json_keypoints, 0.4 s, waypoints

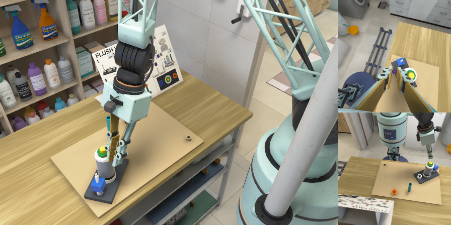R 436 365 194, -5 33 -94, 99 13 0, 16. Camera -122 676 946, 53 -52 -67, -68 -74 3
{"arm": {"points": [441.4, 325.5, 306.9, 417.9, 362.5, 193.8, 453.4, 367.2, 193.6]}}

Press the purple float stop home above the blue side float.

{"arm": {"points": [454.1, 382.4, 306.8, 447.7, 424.6, 194.2, 467.7, 423.0, 194.2]}}
